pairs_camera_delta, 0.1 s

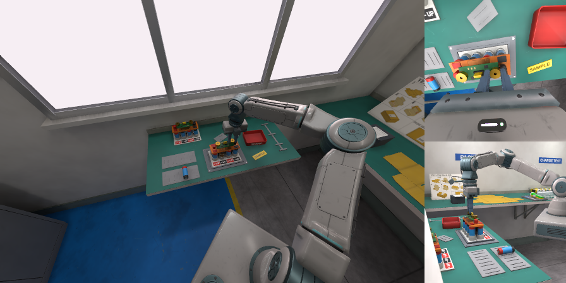R 107 -9 751, -1 65 76, 98 -14 13, 23. Base. Head 32 50. Camera 694, 0 -65 -76

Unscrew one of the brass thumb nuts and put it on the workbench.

position x=-1 y=-1 z=-1 rotation rx=+0.4 ry=-5.3 rz=-5.5 grip=+15 | base forward=+0 left=+0 turn_left=+0.0
